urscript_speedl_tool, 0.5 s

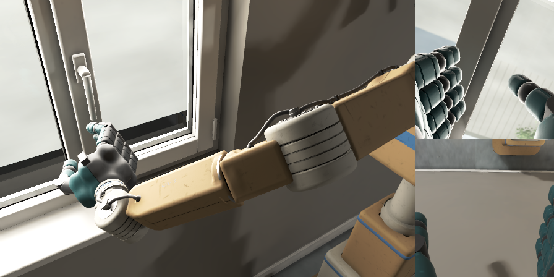R 767 332 1157, 0 100 0, -85 0 -53, 156, tips 0 -96 181, 43 93 184, 14 93 184, -14 93 184, -43 93 184. L -248 554 632, -47 23 85, -76 38 -53, 62, tips 0 46 180, 43 -42 184, 14 -42 184, -14 -42 184, -43 -42 184. Camera 1819, 3 62 79, 100 -4 0

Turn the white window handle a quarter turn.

speedl(in_tool([-0.001, 0.000, 0.000, 0.00, 0.00, 0.00]), a=5) # right
rq_move(0) # right
set_thumb([0.000, 0.000, 0.000]) # right
set_index([0.000, 0.000, 0.000]) # right
set_middle([0.000, 0.000, 0.000]) # right
set_ring([0.000, 0.000, 0.000]) # right
set_little([0.000, 0.000, 0.000]) # right
speedl(in_tool([-0.066, -0.064, 0.015, 0.31, -0.38, 0.63]), a=5) # left
rq_move(154) # left
set_thumb([0.000, 0.000, 0.000]) # left
set_index([0.000, 0.000, 0.000]) # left
set_middle([0.000, 0.000, 0.000]) # left
set_ring([0.000, 0.000, 0.000]) # left
set_little([0.000, 0.000, 0.000]) # left
